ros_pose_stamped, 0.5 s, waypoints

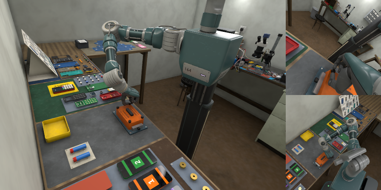R 264 -239 51, -1 0 -100, -98 21 1, 4, tips 18 33 106, 18 61 109, 7 43 66, -9 40 58, -22 39 53. Base. Camera 792 326 591, -64 -57 -52, -70 71 8
pose: {position: {x: 0.2641, y: -0.2386, z: 0.0515}, orientation: {x: 0.630, y: -0.777, z: -0.003, w: 0.004}}
gripper: {position: 0.0044}
thumb: {thumb_x: 0.0179, thumb_y: 0.0327, thumb_z: 0.1063}
index: {index_x: 0.0181, index_y: 0.0608, index_z: 0.1093}
middle: {middle_x: 0.0065, middle_y: 0.0433, middle_z: 0.0663}
ring: {ring_x: -0.0090, ring_y: 0.0397, ring_z: 0.0582}
little: {little_x: -0.0215, little_y: 0.0394, little_z: 0.0526}
base: {forward: 0.0000, left: 0.0000, turn_left: 0.000}

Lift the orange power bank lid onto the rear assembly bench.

pose: {position: {x: 0.2640, y: -0.2386, z: 0.0515}, orientation: {x: 0.630, y: -0.777, z: -0.003, w: 0.004}}
gripper: {position: 0.0124}
thumb: {thumb_x: 0.0179, thumb_y: 0.0279, thumb_z: 0.1062}
index: {index_x: 0.0181, index_y: 0.0668, index_z: 0.1083}
middle: {middle_x: 0.0066, middle_y: 0.0433, middle_z: 0.0731}
ring: {ring_x: -0.0103, ring_y: 0.0406, ring_z: 0.0640}
little: {little_x: -0.0216, little_y: 0.0394, little_z: 0.0571}
base: {forward: 0.0000, left: -0.0001, turn_left: 0.000}
